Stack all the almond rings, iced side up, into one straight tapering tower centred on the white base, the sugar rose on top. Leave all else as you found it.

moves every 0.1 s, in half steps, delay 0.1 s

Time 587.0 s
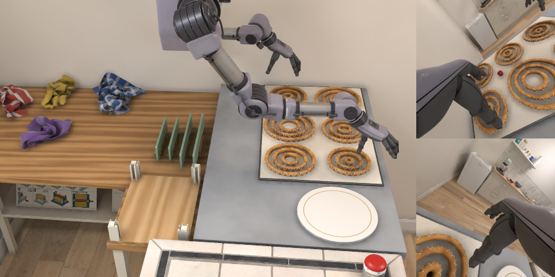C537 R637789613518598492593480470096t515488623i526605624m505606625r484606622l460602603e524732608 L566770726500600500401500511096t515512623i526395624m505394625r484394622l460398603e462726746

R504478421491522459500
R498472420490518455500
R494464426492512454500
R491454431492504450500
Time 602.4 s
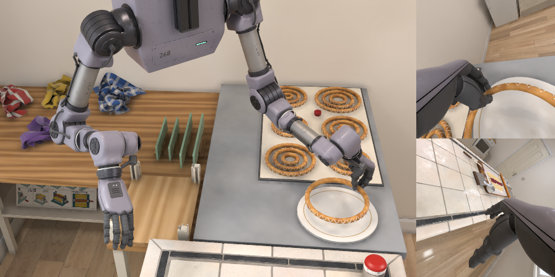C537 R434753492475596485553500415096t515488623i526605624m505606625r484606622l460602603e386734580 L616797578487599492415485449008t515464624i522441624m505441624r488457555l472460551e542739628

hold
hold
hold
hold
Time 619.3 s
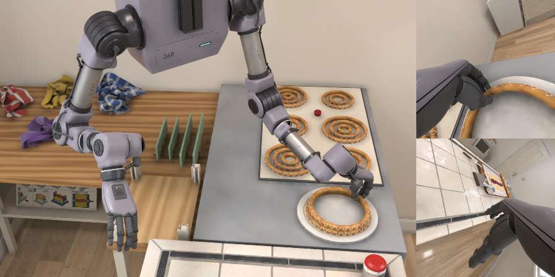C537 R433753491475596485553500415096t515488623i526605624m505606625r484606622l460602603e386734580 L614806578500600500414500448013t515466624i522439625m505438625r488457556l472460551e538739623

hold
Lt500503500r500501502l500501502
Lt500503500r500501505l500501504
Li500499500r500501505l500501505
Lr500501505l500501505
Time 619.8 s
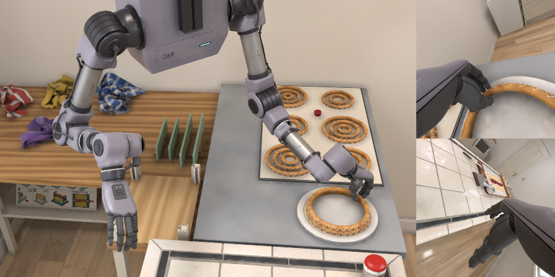C537 R433753491475596485553500415096t515488623i526605624m505606625r484606622l460602603e386734580 L614806578500600500414500448018t515470624i522437625m505436625r488458558l472461552e538739623

Lr500501505l500501504
Lr500501504l500501503
Lr500501503l500501502
L500498500
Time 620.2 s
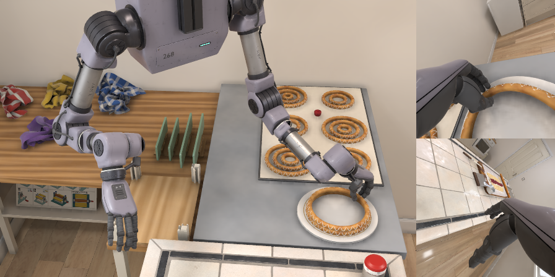C537 R433753491475596485553500415096t515488623i526605624m505606625r484606622l460602603e386734580 L614806578500600500414500448020t515471624i522436625m505436625r489459565l473462558e538739623

L500488500i500499501l500500501
L500476502
L497464508t500497500m500501500
L492460521t500500501i500501500m500500501
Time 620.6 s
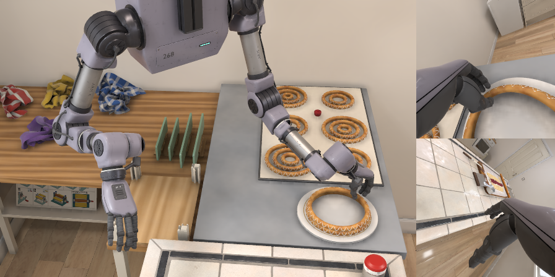C537 R433753491475596485553500415096t515488623i526605624m505606625r484606622l460602603e386734580 L614803578500600500414500448021t515471624i522435626m505436625r489460566l473462559e537740624

L481472542
L473488560t500501500
L464496581
L463500591
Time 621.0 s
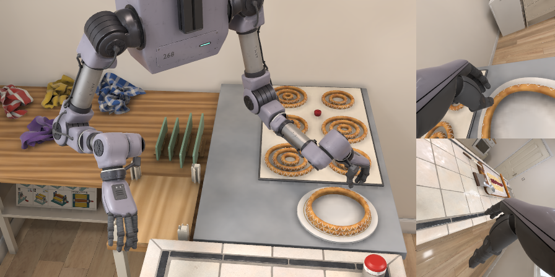C537 R434753491475596485553500415096t515488623i526605624m505606625r484606622l460602603e386734580 L611797586500600500414500448020t515471625i522436626m505436626r489460566l473462560e533741634

L461502595
L459502595
L457504598
L459504597
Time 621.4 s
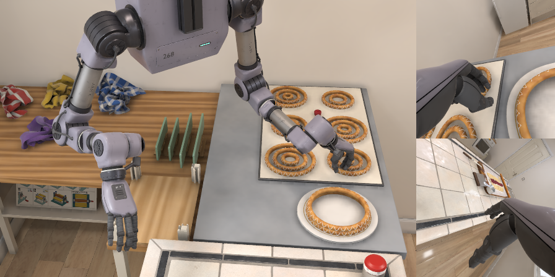C537 R433753491475596485553500415096t515488623i526605624m505606625r484606622l460602603e386734580 L602797607500600500414500448020t515470624i522436626m505436626r489460566l473462560e527741656

L459504595
L459504597
L457506598
L461506591
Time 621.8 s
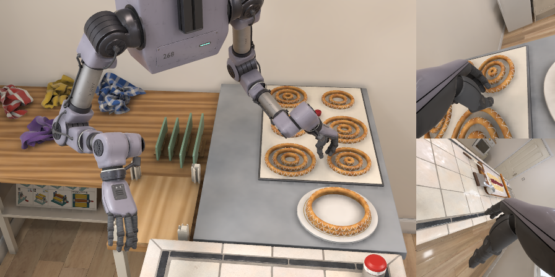C537 R433753491475596485553500415096t515488623i526605624m505606625r484606622l460602603e386734579 L593798628500600500414500448020t515470624i522436626m505436626r489460566l473462560e521733678

L464508581
L473512564
L483514537
L493514517
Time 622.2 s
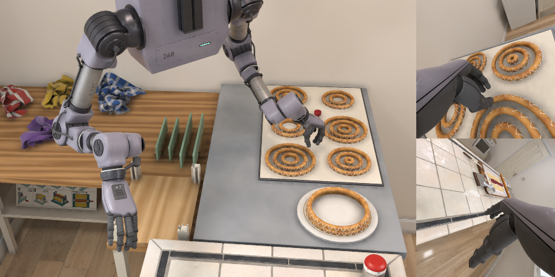C537 R433753491475596485553500415096t515488623i526605624m505606625r484606622l460602603e386734580 L585800647500600500414500448020t515470624i522436626m505436626r489460566l473462560e517721695

L498510504
L500504502
hold
hold
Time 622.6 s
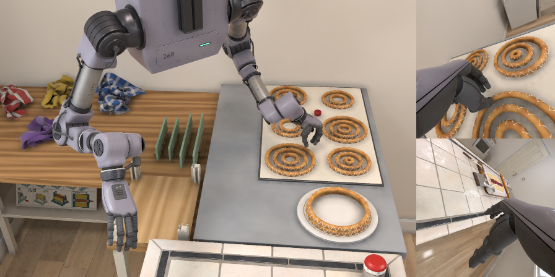C537 R433753491475596485553500415096t515488623i526605624m505606625r484606622l460602603e386734580 L585802648500600500414500448020t515470624i522436626m505436626r489460566l473462560e517721695

L500510502
L500522504
L500530502
L500532502
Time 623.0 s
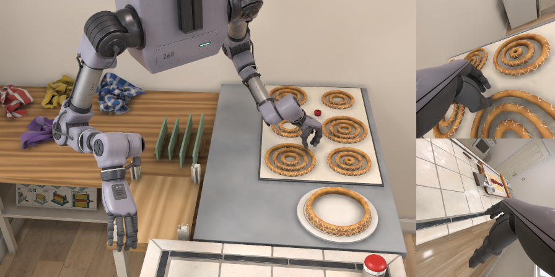C537 R433753491475596485553500415096t515488623i526605624m505606625r484606622l460602603e386734580 L585805649500600500414500448020t515470624i522436626m505436626r489460566l473462560e517722694

L500526500
L500520500t500499500i500503500m500503500
L502514500t500498499i500502499m500502499
L502508500t501492498i500504499m500504498r500500498l500500499
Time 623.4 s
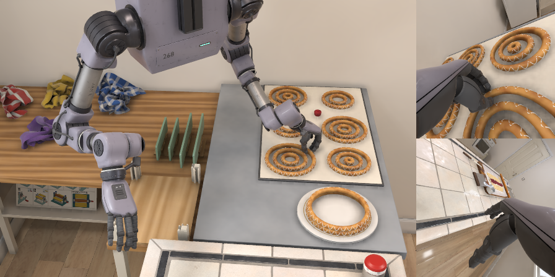C537 R433753491475596485553500415096t515488623i526605624m505606625r484606622l460602603e386734580 L585810649500600500414500448018t515470624i522437626m505437626r489460566l473462560e516724691

Lt501487496i500506498m500506497r500500497l500500497
L498502500t502485495i499507498m500507497
L498502500t501488496r500500497
Lr500500497l500500498
Lt501489497m500506498l500500498
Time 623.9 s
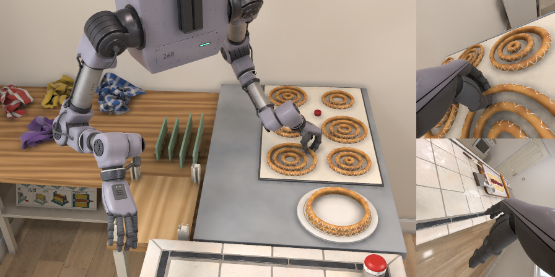C537 R434753491475596485553500415096t515488623i526605624m505606625r484606622l460602603e386734580 L585811649500600500414500448009t515464623i522440624m505440624r489460562l473462557e516725691

Li500506498r500500497l500500498
Lm500507498l500500498
hold
Lt502488496i499507498m500507497r500499498l500499498
L500500500
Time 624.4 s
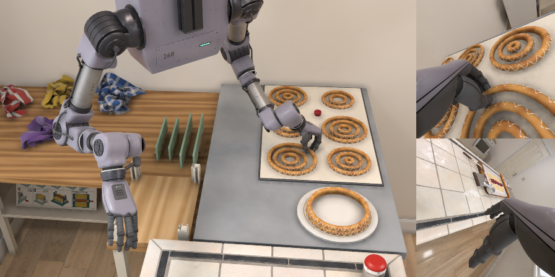C537 R434753491475596485553500415096t515488623i526605624m505606625r484606622l460602603e386734580 L585811649500600500414500448009t515464623i522440624m505440625r488460558l473462553e516725691

L500490500498500502500
L502476500496500506500r500499499l500499499
L506456498493500513500
L509444489491498515500
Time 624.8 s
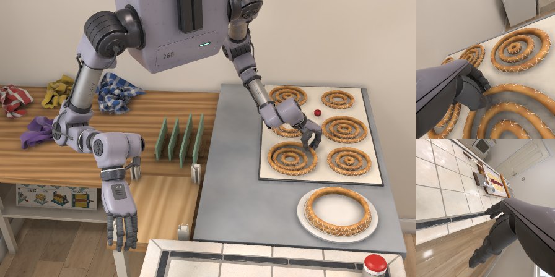C537 R433753491475596485553500415096t515488623i526605624m505606625r484606622l460602603e386734580 L585806648495600497414494448009t515465623i522441624m505441624r488458557l472461552e520721695

L512446475491498515500m500505498r500499499l500499499
L517458457493496513500
L525470434497492508500
L532482417498490502500
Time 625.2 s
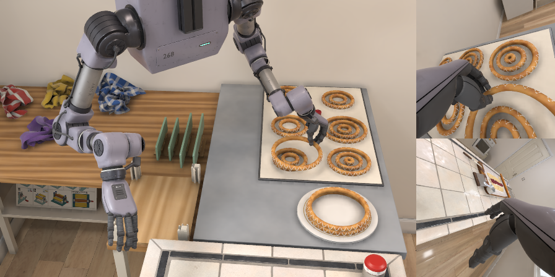C537 R434753491475596485553500415096t515488623i526605624m505606625r484606622l460602603e386734580 L588797642487599492417485447009t516465623i522441624m505442624r488457556l472460551e528719698

L537490405498490500500
L537494407500490500500t500486495i500505499m500504499
L539494403500490500500
L536496401500488500500
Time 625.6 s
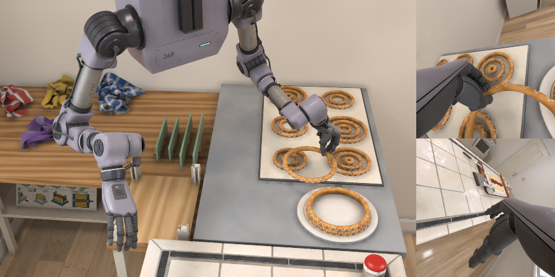C537 R433753491475596485553500415096t515488623i526605624m505606625r484606622l460602603e386734580 L596795618488599490422484440009t515465623i522441625m505441624r488457556l472460551e531735672

L537498405500488500500
L539498403500490500500
L539498403500490500500
L535500405500490500500
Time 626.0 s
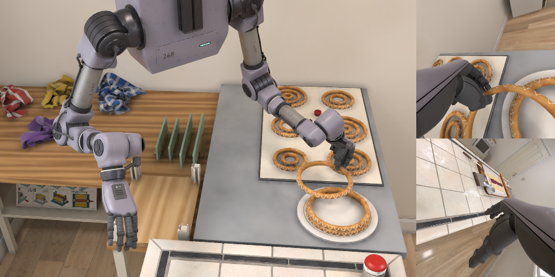C537 R433753491475596484553500415096t515488623i526605624m505606625r484606622l460602603e386734580 L603794600488599490426484434009t515465623i521441625m505441624r488457556l472460551e534740652

L531502415500490500500
L527502434500492500500
L517504459
L508506477498498500500
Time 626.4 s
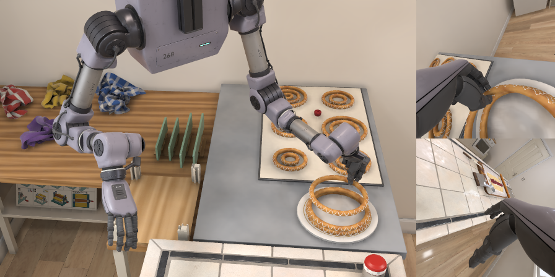C537 R434753491475596485553500415096t515488623i526605624m505606625r484606622l460602603e386734580 L610795582489599489431485429009t515465623i522441625m505441624r488457556l472460551e540740628

hold
hold
hold
hold
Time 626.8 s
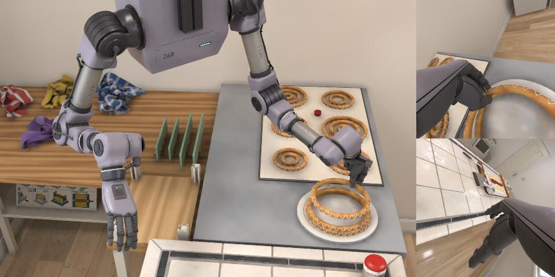C537 R433753491475596485553500415096t515488623i526605624m505606625r484606622l460602603e386734580 L610796581489599489431484429009t515465623i521441625m505441624r488457556l472460551e540739627

hold
L502508500
L502516498502500502500
L500520498504500502500
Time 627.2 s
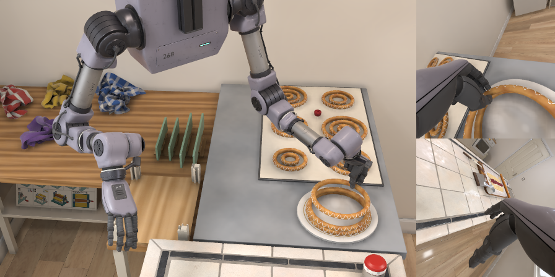C537 R433753491475596485553500415096t515488623i526605624m505606625r484606622l460602603e386734580 L611797582489599489431484429009t515465623i521441625m505441624r488457556l472460551e540739627

L500520496506500500500
L498520498509500491500
L498514496511500485500t502486495
L496512498511500483500
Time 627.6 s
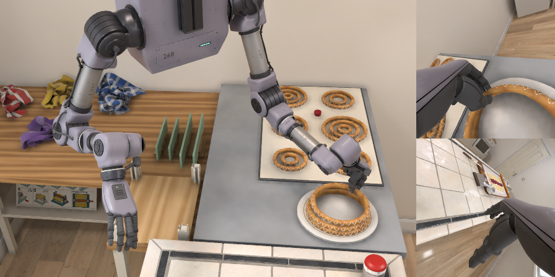C537 R433753491475596485553500415096t515488623i526605624m505606625r484606622l460602603e386734580 L610801581494600496431493428009t515465623i522441625m505441624r488457556l472460551e539739623

L498510498509500487500t502489496
L498506500505500492500t500497499i500502499m500502499
Lt500501500i500500499m500500499
Lt500501500i500499500m500499500
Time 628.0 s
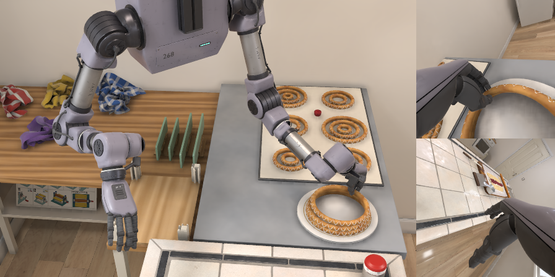C537 R433753491475596485553500415096t515488623i526605624m505606625r484606622l460602603e386734580 L610803581501600500430501428010t515465623i522440625m505440625r488457556l472460551e537739621

L500500500t500501500
Lt500501500i500499500m500499500
Lt500503500i500498500m500498500
hold
Li500498500m500498500r500501502l500501501
Li500498500m500498500r500501505l500501504
Lt500501501r500503506l501502505
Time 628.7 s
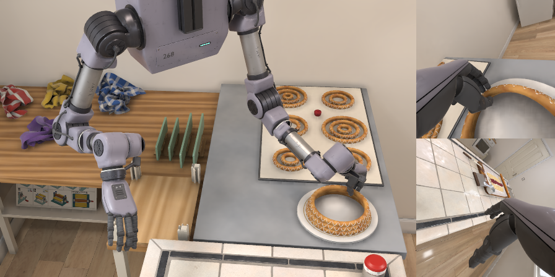C537 R433753491475596485553500415096t515488623i526605624m505606625r484606622l460602603e386734580 L610803581501600500431501428017t515469623i522437625m505437625r488458557l472460551e537739621

Lt500502501r500502506l501502505
Lm500499501r500501505l500501504
L500498500i500499500l500500503
L500488500r500500502l500500502
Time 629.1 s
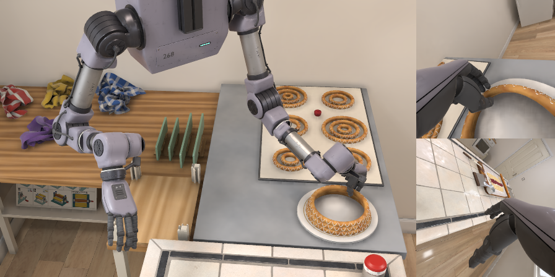C537 R433753491475596485553500415096t515488623i526605624m505606625r484606622l460602603e386734580 L610803581501600500431501428020t515471624i522436625m505435625r489460564l473462558e537739621

L500474502
L503462508r500500501l500500501
L504458520500498500500
L507472540500496500500
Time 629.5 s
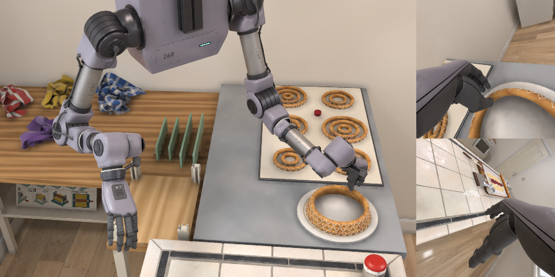C537 R433753491475596485553500415096t515488623i526605624m505606625r484606622l460602603e386734580 L611796582501600500431501428021t515471624i522435625m505435626r489460566l473462559e537740623

L513488561500496502500
L518498581500496502500
L522500599500494500500
L522502607500494500500
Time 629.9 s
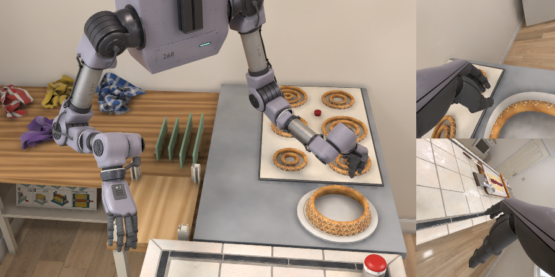C537 R434753491475596485553500415096t515488623i526605624m505606625r484606622l460602603e386734580 L614794600500600500434500425021t515471624i522435625m505435626r489460566l473462560e540740640

L522504605500494500500
L522504605500492500500
L520506605500492500500
L522506605500494500500
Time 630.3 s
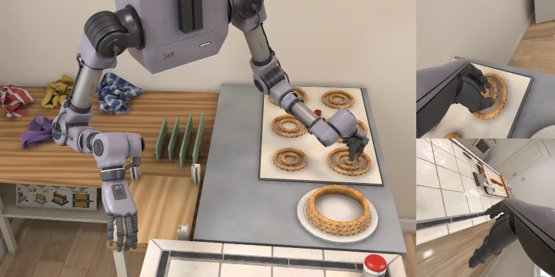C537 R433753491475596485553500415096t515488623i526605624m505606625r484606622l460602603e386734579 L619795620500600500437500422021t515471624i522435625m505435626r489460566l473462560e544737656

L522504607500494500500
L522504605500494500500
L522506603502494500500
L522504607502492500500
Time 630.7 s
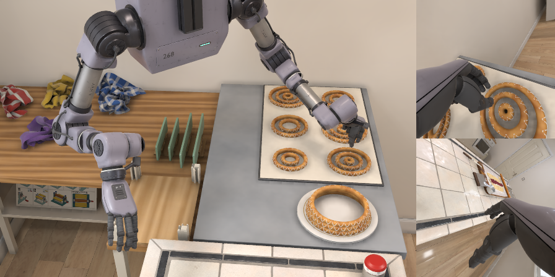C537 R433753491475596485553500415096t515488623i526605624m505606625r484606622l460602603e386734579 L623796643500600500441500419021t515471624i522435625m505435626r489460566l473462560e551727677

L522504607500492500500
L522504603500494500500
L520504605500494500500
L520504605500494500500
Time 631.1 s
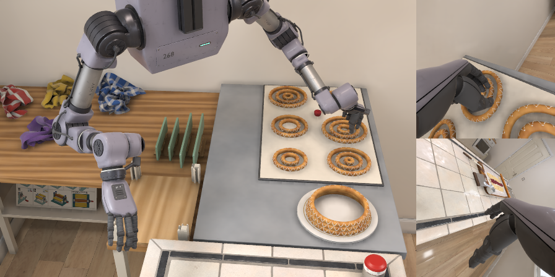C537 R433753491475596485553500415096t515488623i526605624m505606625r484606622l460602603e386734580 L629797669501600500446500416021t515471624i522435625m505435626r489460566l473462560e561708695

L522504605500494500500
L522506605500494500500
L522506601500494500500
L517508587500494500500
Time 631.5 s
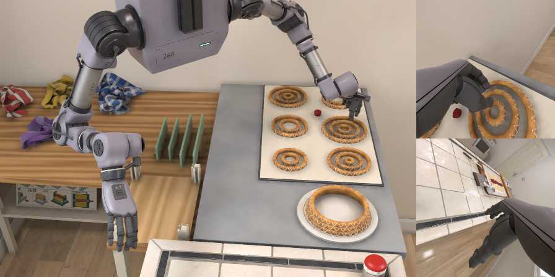C537 R434753491475596485553500415096t515488623i526605624m505606625r484606622l460602603e386734580 L633798689500600500449500414021t515471624i522435625m505435626r489460566l473462560e564698699

L513510569502496500500
L507514544502498500500
L504516520500498500500
L502512504
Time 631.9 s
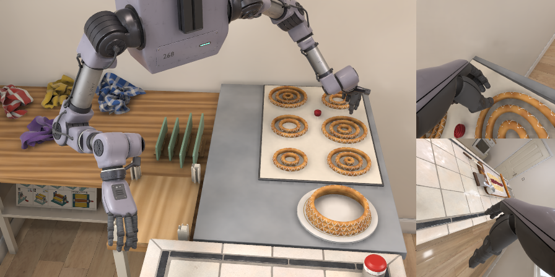C537 R433753491475596485553500415096t515488623i526605624m505606625r484606622l460602603e386734580 L636801702500600500451500413021t515471624i522435625m505435626r489460566l473462560e564699699

hold
hold
hold
L498510500
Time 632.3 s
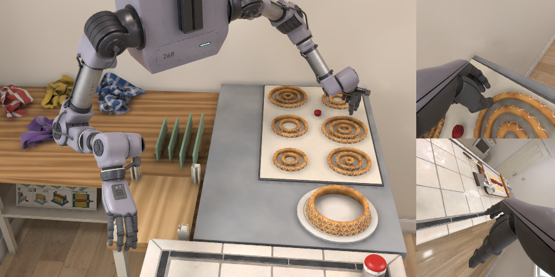C537 R433753491475596485553500415096t515488623i526605624m505606625r484606622l460602603e386734580 L636802702500600500452500412021t515471624i522435625m505435626r489460566l473462560e564700699

L498520500
L498528500502500500500
L500532500
L500528500
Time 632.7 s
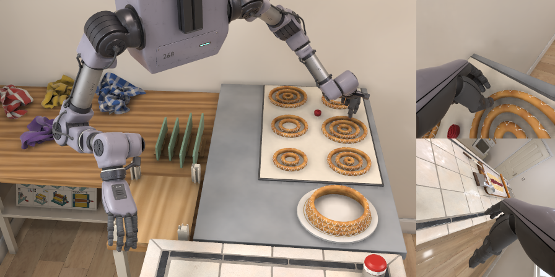C537 R433753491475596485553500415096t515488623i526605624m505606625r484606622l460602603e386734580 L636807702500600500452500412021t515471624i522435625m505435626r489460566l473462560e562705696

L498522500t500499500m500502499
L500512500t500497500i500503500m500503499
L500508500t501496499i500501500
L500504500t501491498i500503500m500504499r500500497l500500498
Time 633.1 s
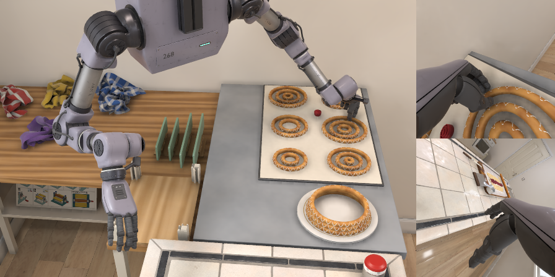C537 R433753491475596485553500415096t515488623i526605624m505606625r484606622l460602603e386734580 L636811702500600500452500412018t514470624i522436625m505437625r489460566l473462560e560711692

Lt502484495i500505498m500506497
Li500506498m500506498r500500497l500500497
Li500505499m500506498r500500497
Lt501491497r500500497l500500498
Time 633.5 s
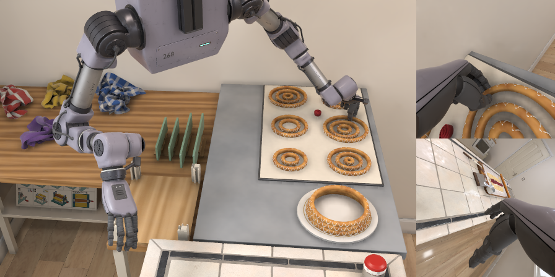C537 R434753491475596485553500415096t515488623i526605624m505606625r484606622l460602603e386734580 L636811702500600501452501412009t515463622i522439624m505440624r489460562l473462557e560711692

Lm500507498r500500497l500500498
Lt501490497i500505499r500499497l500500498
Lt501489497l500500498
Lm500507497r500499497l500499498
